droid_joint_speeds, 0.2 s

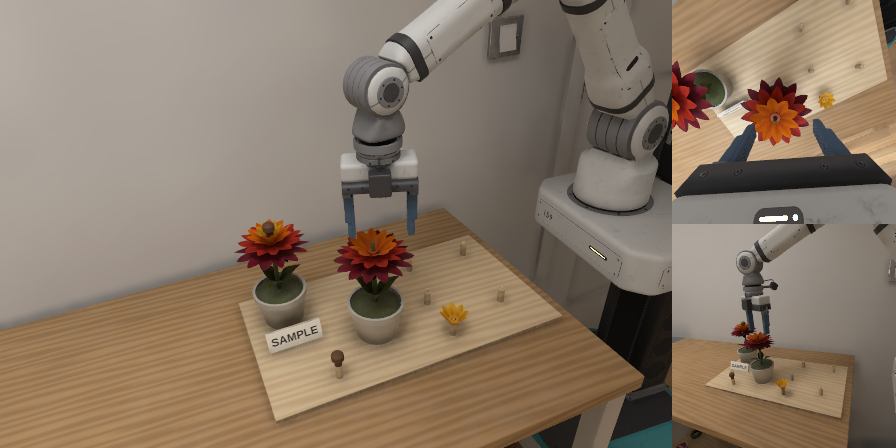R joints -13 29 88 0 63 -60, 622 127 1032, 0 0 -100, -95 30 0, 81. Torso joints 489. Camera 834 745 1449, -19 -83 -53, -96 27 -8

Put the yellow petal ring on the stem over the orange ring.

[-0.16, -0.28, 0.45, 0.00, -0.17, 0.70, 0.26, 0.000]
